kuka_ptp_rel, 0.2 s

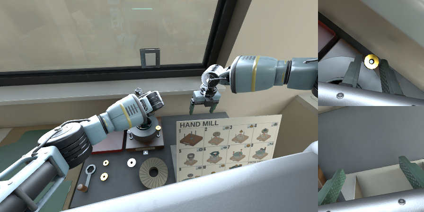R joints 112 48 -121 93 -82 68 -132, 486 -320 961, -2 -1 -100, -12 -99 1, 97. L joints 77 -6 -83 59 29 -82 88, 592 -34 920, 56 20 -80, 33 -94 0, 32. Torso joints 507. Base. Head -12 45. Camera 107 -17 1434, 69 -15 -71, -21 -98 0

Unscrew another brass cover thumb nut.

R: PTP_REL {A1 0.14, A2 0.04, A3 0.03, A4 0.10, A5 -0.02, A6 0.06, A7 0.07}
L: PTP_REL {A1 0.40, A2 2.58, A3 -0.87, A4 3.65, A5 1.04, A6 2.31, A7 -3.15}
L: GRIP(38.0)
